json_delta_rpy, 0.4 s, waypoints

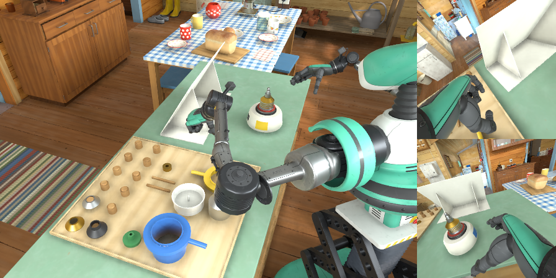R 612 -72 139, -28 71 -65, 92 39 4, 96, tips 15 -12 123, 21 106 124, 4 106 125, -13 107 122, -28 104 102. L 467 442 133, 10 -20 -98, -78 -62 5, 28, tips 16 -17 107, 16 -76 108, 6 -44 74, -10 -40 66, -22 -39 59. Base. Camera -422 748 858, 73 -27 -63, -35 -94 0

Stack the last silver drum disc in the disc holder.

{"right": {"position": {"x": 0.2, "y": 0.0, "z": -0.1}, "thumb": {"thumb_x": -0.1, "thumb_y": 0.1, "thumb_z": 0.0}}, "left": {"position": {"x": -34.7, "y": 145.1, "z": -24.8}, "rotation": {"roll": 1.5, "pitch": 1.9, "yaw": 21.1}, "thumb": {"thumb_x": -0.1, "thumb_y": 0.2, "thumb_z": -0.1}, "index": {"index_x": 0.0, "index_y": -0.1, "index_z": 0.0}, "middle": {"middle_x": 0.0, "middle_y": 0.3, "middle_z": 0.7}, "ring": {"ring_x": -0.3, "ring_y": -0.1, "ring_z": 0.7}, "little": {"little_x": 0.2, "little_y": 0.0, "little_z": 0.0}}, "base": {"forward": 0.0, "left": 0.1, "turn_left": 0.0}}
